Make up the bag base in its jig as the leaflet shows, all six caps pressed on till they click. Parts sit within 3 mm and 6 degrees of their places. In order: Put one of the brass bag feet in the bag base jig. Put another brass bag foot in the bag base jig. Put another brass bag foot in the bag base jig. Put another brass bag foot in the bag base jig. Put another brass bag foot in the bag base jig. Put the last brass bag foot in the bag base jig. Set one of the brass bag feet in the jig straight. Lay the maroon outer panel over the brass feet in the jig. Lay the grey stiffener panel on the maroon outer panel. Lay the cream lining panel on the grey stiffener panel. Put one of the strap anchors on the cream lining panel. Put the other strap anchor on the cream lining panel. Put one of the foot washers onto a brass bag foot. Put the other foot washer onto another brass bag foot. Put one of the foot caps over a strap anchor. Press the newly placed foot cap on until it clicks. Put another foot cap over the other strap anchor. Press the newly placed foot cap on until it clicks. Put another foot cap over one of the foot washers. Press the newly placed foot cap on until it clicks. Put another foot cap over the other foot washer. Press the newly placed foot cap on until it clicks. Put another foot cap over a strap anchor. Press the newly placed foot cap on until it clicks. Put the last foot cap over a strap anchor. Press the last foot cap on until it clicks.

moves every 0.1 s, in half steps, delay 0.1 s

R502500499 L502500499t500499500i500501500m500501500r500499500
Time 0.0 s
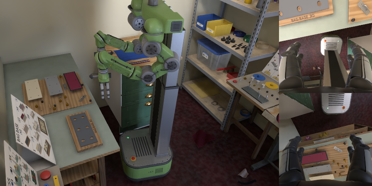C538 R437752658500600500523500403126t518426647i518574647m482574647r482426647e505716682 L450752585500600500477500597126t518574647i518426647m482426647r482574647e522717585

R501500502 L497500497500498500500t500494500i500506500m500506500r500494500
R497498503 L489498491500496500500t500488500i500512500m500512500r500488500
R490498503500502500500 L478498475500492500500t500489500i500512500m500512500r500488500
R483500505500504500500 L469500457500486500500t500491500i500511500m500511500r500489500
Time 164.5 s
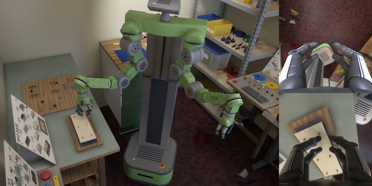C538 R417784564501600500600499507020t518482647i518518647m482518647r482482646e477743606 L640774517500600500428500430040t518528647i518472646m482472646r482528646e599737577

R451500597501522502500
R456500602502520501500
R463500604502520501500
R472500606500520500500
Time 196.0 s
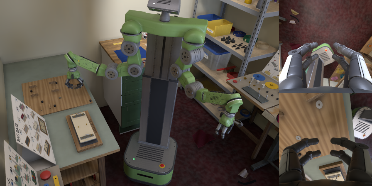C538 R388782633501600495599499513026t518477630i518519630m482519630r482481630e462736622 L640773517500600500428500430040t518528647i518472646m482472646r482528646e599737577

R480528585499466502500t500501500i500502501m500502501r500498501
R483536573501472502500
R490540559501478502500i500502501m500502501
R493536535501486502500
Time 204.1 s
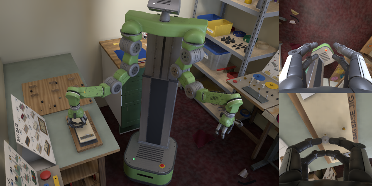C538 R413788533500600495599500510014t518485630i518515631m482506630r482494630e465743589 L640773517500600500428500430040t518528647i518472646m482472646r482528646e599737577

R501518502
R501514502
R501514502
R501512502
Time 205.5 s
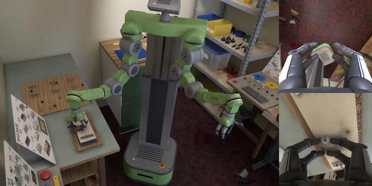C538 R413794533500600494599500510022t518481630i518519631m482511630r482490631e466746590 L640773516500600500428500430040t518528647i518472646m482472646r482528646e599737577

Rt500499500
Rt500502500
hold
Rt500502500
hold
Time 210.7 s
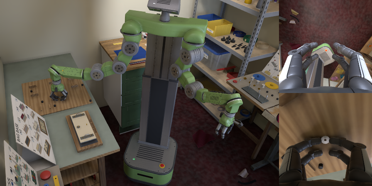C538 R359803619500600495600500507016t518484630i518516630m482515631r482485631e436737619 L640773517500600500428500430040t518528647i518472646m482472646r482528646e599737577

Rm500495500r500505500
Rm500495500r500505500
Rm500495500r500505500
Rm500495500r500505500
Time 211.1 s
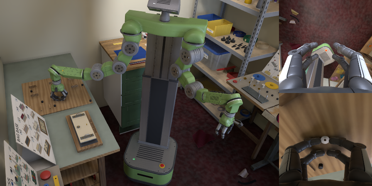C538 R359803619500600495600500507017t518483630i518516630m482509631r482491631e436737619 L639773517500600500428500430040t518528647i518472646m482472646r482528646e599737577

Rt500503500i500497499m500497498r500503498
Rt500504499i500496499m500497497r500503497
Rt500504499i500496499r500503497
Ri500496499m500497498
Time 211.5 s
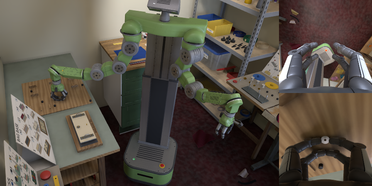C538 R359803619500600495600500507016t518484630i518516630m482507630r482494630e436737619 L639773517500600500428500430040t518528647i518472646m482472646r482528646e599737577

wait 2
R502496499
R502492499
R501486502
R501482502
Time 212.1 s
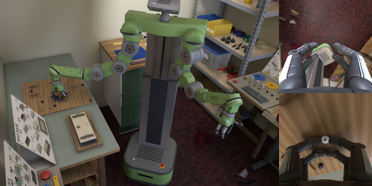C538 R359803619500600495600500507015t518485630i518515630m482506630r482494630e436737619 L639773517500600500428500430040t518528647i518472646m482472646r482528646e599737577

R502478501
R506472498
R513458488
R526448474
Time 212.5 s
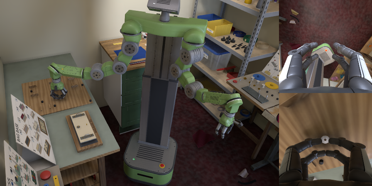C538 R359798619500600495600501507014t518485630i518515630m482506630r482494630e436736619 L639773517500600500428500430040t518528647i518472646m482472646r482528646e599737577

R541444453
R557450436
R566460425
R569470420
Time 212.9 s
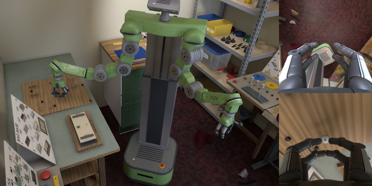C538 R366788610499600495600501507014t518485630i518515630m482506630r482494630e443737615 L639773517500600500428500430040t518528647i518472646m482472646r482528646e599737577

R570482418499498498500
R570490418
R571494420
R571496420
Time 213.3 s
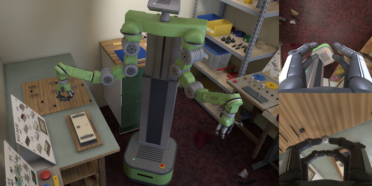C538 R381784592499600495600502508014t518485630i518515630m482506630r482494630e455740610 L640773516500600500428500430040t518528647i518472646m482472646r482528646e599737577

R572498417
R572498417
R570496418498498499500
R570496418
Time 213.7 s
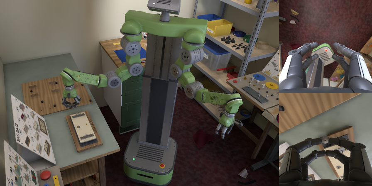C538 R395783575499600496600501508015t518485630i518515630m482506630r482494630e464743605 L640773516500600500428500430040t518528647i518472646m482472646r482528646e599737577

R571496420499498498500
R571496420
R568496418
R567498421
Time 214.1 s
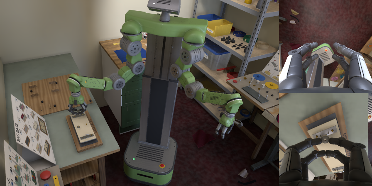C538 R410782557499600495600501509014t518485630i518515630m482506630r482494630e470744602 L640773517500600500428500430040t518528647i518472646m482472646r482528646e599737577

R560498431498498499500
R549496445
R535496461
R523498477
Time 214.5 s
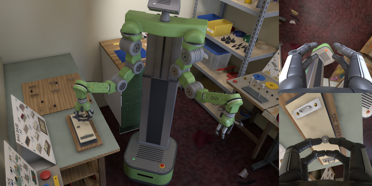C538 R422782542499600495600501509014t518485630i518515630m482506630r482494630e473745597 L640774516500600500428500430040t518528647i518472646m482472646r482528646e599737577

R510498491t500503500i500495499r500503499
hold
hold
hold
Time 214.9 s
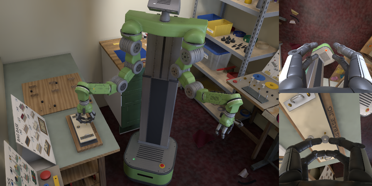C538 R425782539500600495600501510014t518485631i518515631m482506630r482494630e474745596 L640774517500600500428500430040t518528647i518472646m482472646r482528646e599737577

R500508500
R500518500499500498500
R500528500
R498530501
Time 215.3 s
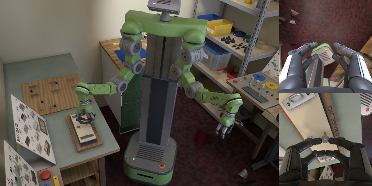C538 R425783539500600495600500510014t518485631i518515631m482506630r482494630e474746596 L640774517500600500428500430040t518528647i518472646m482472646r482528646e599737577

R499528502
R501520502
R501516504
R501516502
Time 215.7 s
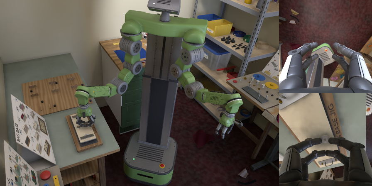C538 R425789538501600495600500510014t518485631i518515631m482506630r482494630e474749597 L640773516500600500428500430040t518528647i518472646m482472646r482528646e599737577

R501514502
R501512502
R501508502
R501506502i500497498m500497499
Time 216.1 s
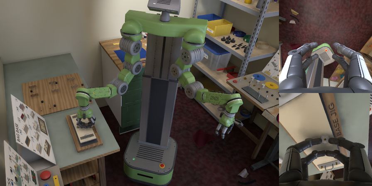C538 R425793539501600495600500510014t518485631i518515631m482506630r482494630e474751597 L640774517500600500428500430040t518528647i518472646m482472646r482528646e599737577

Rt500501500i500499500m500499500r500501500
Rt500499500i500501500m500501500r500499500
Rt500498500i500501500m500501500
Rt500497500i500502500m500502500r500498500
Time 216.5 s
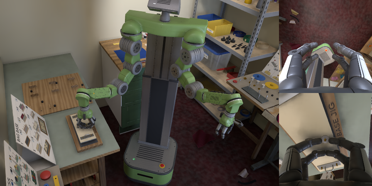C538 R425793539501600495600500510014t518485631i518515631m482507630r482493631e475751597 L640774517500600500428500430040t518528647i518472646m482472646r482528646e599737577

Rt500497500i500503500m500503500r500497500
Rt500494501i500506500m500507500r500492500
Rt500492501i500506500m500511500r500488500
Rt500493501i500503500
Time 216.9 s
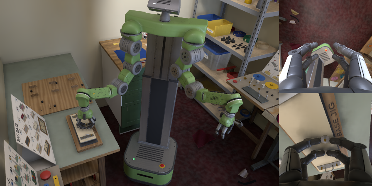C538 R425793539501600495600500510021t518481631i518518631m482511630r482490631e475751597 L640774516500600500428500430040t518528647i518472646m482472646r482528646e599737577

Rt500495500i500500499
Rm500503500
Rt500500499
Rt500501499
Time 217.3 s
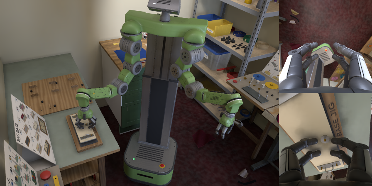C538 R425793539501600495600500510031t518474631i518521630m482520630r482480631e475751597 L640774516500600500428500430040t518528647i518472646m482472646r482528646e599737577

Rt500503499
Rt500504500
Rt500504500
hold
hold
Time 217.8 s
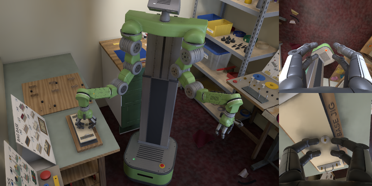C538 R425793539501600495600500510026t518479630i518521630m482520630r482480631e475751597 L640774516500600500428500430040t518528647i518472646m482472646r482528646e599737577

R501492502
R501482502
R501468502
R500460500
R500466500
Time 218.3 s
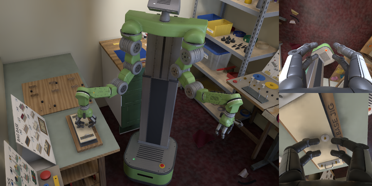C538 R425790539501600494600500510025t518479630i518521630m482520630r482480631e474750597 L640774516500600500428500430040t518528647i518472646m482472646r482528646e599737577

R501476502
R501488502
hold
hold
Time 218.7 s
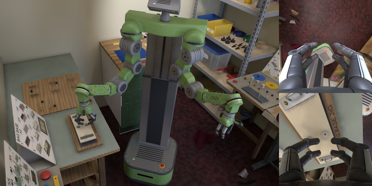C538 R425785538501600494600500510025t518479630i518521630m482520630r482480631e474747596 L640774516500600500428500430040t518528647i518472646m482472646r482528646e599737577

Rt500498502i500502502m500502502r500498502
Rt500488510i500513511m500513511r500487511
Rt500468517i500532517m500533517r500467517
Rt500457514i500541514m500541514r500459514
Rt500461506i500535506m500536506r500464506
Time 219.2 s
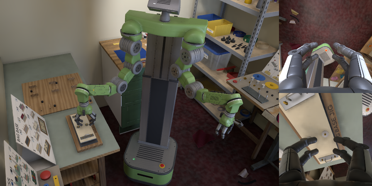C538 R425785538501600495600500510053t518466641i518534642m482534642r482466642e474747596 L640774516500600500428500430040t518528647i518472646m482472646r482528646e599737577

Rt500477499i500524499m500524499r500476499
hold
hold
hold
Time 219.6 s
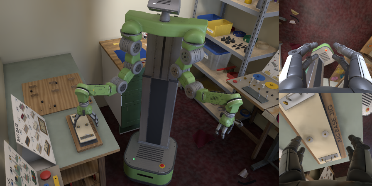C538 R425785538501600495600500510126t518427647i518572647m482572647r482428647e474747596 L640774516500600500428500430040t518528647i518472646m482472646r482528646e599737577

R496492509
R490486517t500506500i500497500m500497500r500502500
R479484535t500511500i500491500m500492500r500508500
R465484553498500501500t500512500i500488500m500488500r500511500
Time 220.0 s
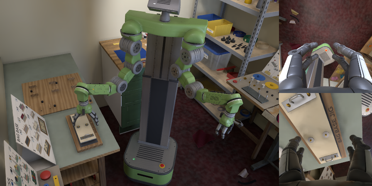C538 R424783540501600494600500510126t518427647i518573647m482573647r482427647e473746597 L640774516500600500428500430040t518528647i518472646m482472646r482528646e599737577

R454484573496500499500t500510500i500489500m500489500r500511500
R447488586496502499500t500507500i500489500m500489500r500510500
R446492594t500505500i500488500m500489500r500510500
R448494596498502501500t500504500i500488500m500489500r500510500
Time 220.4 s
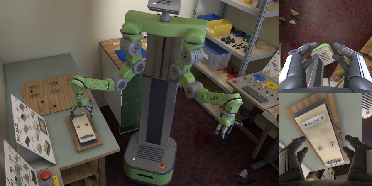C538 R415780554501600492600500509101t518442647i518558647m482559647r482441647e473745602 L640774517500600500428500430040t518528647i518472646m482472646r482528646e599737577

R452498597496502501500t500505500i500488500m500489500r500510500
R459500599496502501500t500507500i500488500m500489500r500510500
R469498604496502501500t500508500i500488500m500489500r500511500
R484500606498500499500t500508500i500488500m500488500r500511500
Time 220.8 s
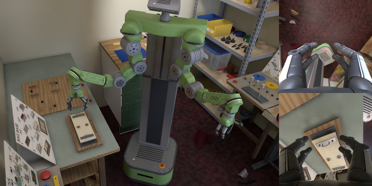C538 R405780574501599488600500508079t518448647i518544647m482545647r482453647e472744609 L640774517500600500428500430040t518528647i518472646m482472646r482528646e599737577

R505504605498500499500t500509500i500488500m500488500r500511500
R522508602498502501500t500509500i500488500m500488500r500512500
R542512596498502501500t500509500i500488500m500488500r500512500
R555518586498502501500t500512500i500494500m500493500r500513500
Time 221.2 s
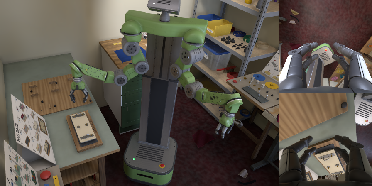C538 R405781596501599485600500507054t518459647i518530647m482531647r482466647e477743615 L639773517500600500428500430040t518528647i518472646m482472646r482528646e599737577

R557526569498500499500t500512500i500495500m500494500r500506500
R550530550t500513500i500497500m500495500r500506500
R533528530499500498500t500502499i500495499m500495499r500505499
R516524514t500503499i500492498m500492498r500509498
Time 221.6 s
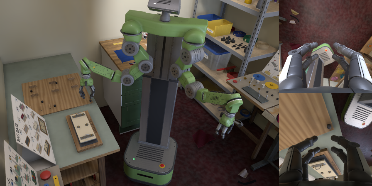C538 R416785611501598483600500506032t518474647i518522647m482522647r482477647e489745617 L640774517500600500428500430040t518528647i518472646m482472646r482528646e599737577

Rt500501500i500499500m500499500r500502500
R501504502t500506499i500497499m500496499r500504499
Rt500501501i500504501m500503501r500497501e506488500
Rt500502500
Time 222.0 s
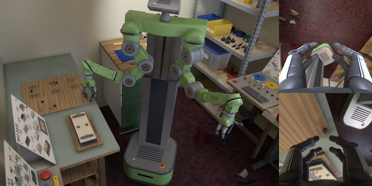C538 R418788612501598482600500506024t518477646i518517646m482518646r482482646e492746617 L640773517500600500428500430040t518528647i518472646m482472646r482528646e599737577

hold
R500502500
R499510502t500501500r500499500
R499520502e506504500
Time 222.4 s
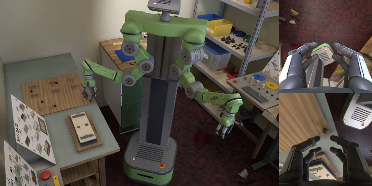C538 R419789612501598483600500506025t518479646i518520647m482520647r482480647e492745617 L640774517500600500428500430040t518528647i518472646m482472646r482528646e599737577

R499528502
R501532502
R501530502501502502500
R501524502
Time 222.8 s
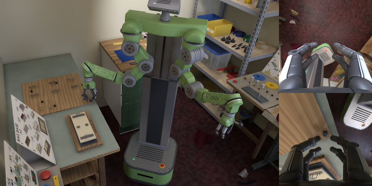C538 R418794613502598483600499506025t518480646i518520647m482520647r482479647e492747617 L640773517500600500428500430040t518528647i518472646m482472646r482528646e599737577

R501516502
R501510502
hold
hold
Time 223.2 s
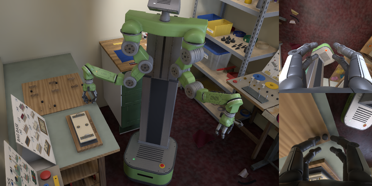C538 R418798613501599483600500505025t518480646i518520647m482520647r482479647e493749617 L640773517500600500428500430040t518528647i518472646m482472646r482528646e599737577

hold
Rt500505500i500494500m500495500r500506500
Rt500510500i500490500
Rt500505500i500495500m500494500r500506500
Rt500505500i500495500m500494500r500506500
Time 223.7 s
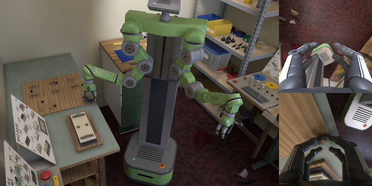C538 R418798613501599483600500505013t518486647i518515647m482516647r482484647e493749617 L640773517500600500428500430040t518528647i518472646m482472646r482528646e599737577

Rt500502499i500496499m500498499r500503499
Rt500506498i500491497m500494497r500507497
Rt500508497i500488495m500492496r500509496
Rr500507497
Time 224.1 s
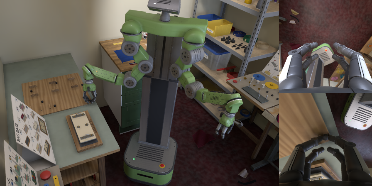C538 R418798613501599483600500505012t518486647i518514647m482511645r482490645e493749617 L640774517500600500428500430040t518528647i518472646m482472646r482528646e599737577

Rt500508497i500488495m500495498r500505498
Rm500497499r500503499
hold
hold
R500490500
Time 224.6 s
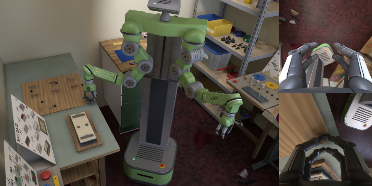C538 R418798613501599483600500505011t518487647i518514647m482507644r482494644e493749617 L640773517500600500428500430040t518528647i518472646m482472646r482528646e599737577

R498478499
R490460493500502500500
R481446483500508500500
R463440465500516500500
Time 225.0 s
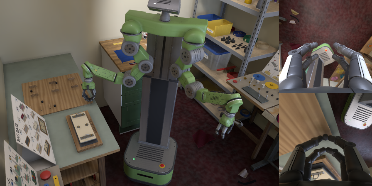C538 R417792611500599483600501504011t518487647i518514647m482507644r482494644e492747617 L640774517500600500428500430040t518528647i518472646m482472646r482528646e599737577

R447442446499522498500
R439452432499526498500
R440466421498528501500
R450478412498530501500
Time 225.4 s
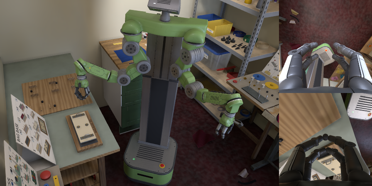C538 R406781599498599483599500488011t518487647i518514647m482507644r482494644e481744616 L640773517500600500428500430040t518528647i518472646m482472646r482528646e599737577

R461486407498530501500
R474492401498532501500
R488496397499534502500
R502500396499536502500
